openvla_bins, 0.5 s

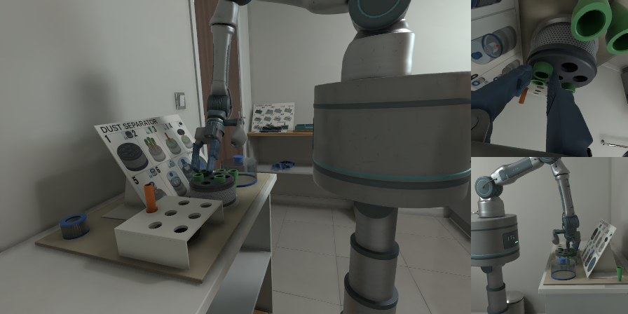R -87 39 733, -11 90 -43, 97 -1 -26, 31. Base. Camera 1177, -6 -97 -23

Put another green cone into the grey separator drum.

128 126 128 128 128 128 117 128 128 128
